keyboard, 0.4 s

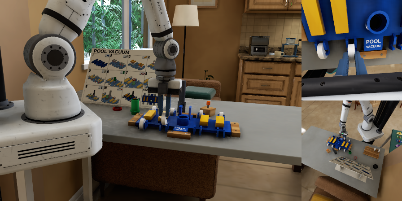R 53 273 916, 0 100 0, 97 0 -24, 13. Base. Camera 1169, 1 24 97, 100 -2 0

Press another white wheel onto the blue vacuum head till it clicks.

> d2 r2 l1 x13
